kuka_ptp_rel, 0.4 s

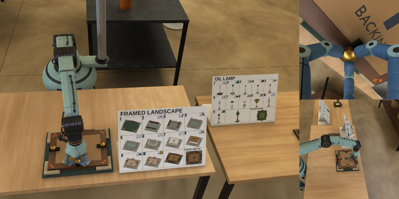R joints -5 53 52 -1 67 -106, 649 60 43, 0 0 -100, -37 93 0, 19, tips 0 -18 131, 15 8 131, -15 9 131. Torso joints 266. Base. Camera 1521 153 1221, -72 18 -67, 16 98 8

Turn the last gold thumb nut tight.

PTP_REL {A1 -0.06, A2 -0.18, A3 0.20, A4 -0.12, A5 -0.13, A6 47.20}
GRIP(4.0)
SET_middle({middle_x 1.0, middle_y -0.2, middle_z -0.2})
